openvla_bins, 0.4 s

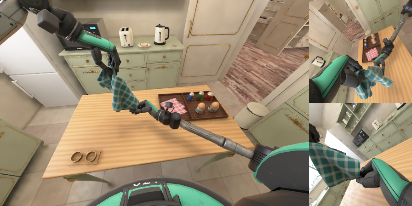R -114 32 527, -98 18 -6, -17 -72 67, 0, tips 15 42 125, 24 49 125, 4 49 125, -12 47 122, -28 49 109. L -163 -117 389, 0 68 73, -86 38 -35, 0, tips 17 -43 122, 21 -58 125, 4 -55 125, -12 -51 122, -28 -54 109. Base. Head -8 46. Camera 566, 0 -68 -74

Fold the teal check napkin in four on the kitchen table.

129 126 127 129 127 125 0 128 128 128 128 128 128 128 128 128 128 128 128 128 128 128 127 129 128 128 127 127 0 128 128 128 128 128 128 128 128 128 128 128 128 128 128 128 128 128 128 128 128
